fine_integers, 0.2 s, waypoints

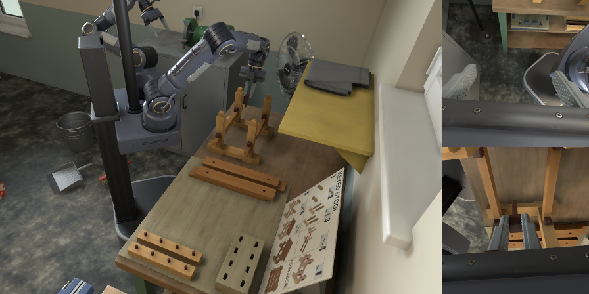R 477 -168 250, -21 -17 -96, 74 -67 -4, 17. L 190 383 376, 43 -43 -79, -71 -71 0, 110. Base. Camera -101 -1291 928, 30 72 -62, 94 -34 5
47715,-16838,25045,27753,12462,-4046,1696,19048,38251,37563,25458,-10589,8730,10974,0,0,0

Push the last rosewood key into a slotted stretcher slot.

50981,-11608,25484,27758,12470,-3984,0,19073,38269,37551,25450,-10595,8730,10974,-4,0,0
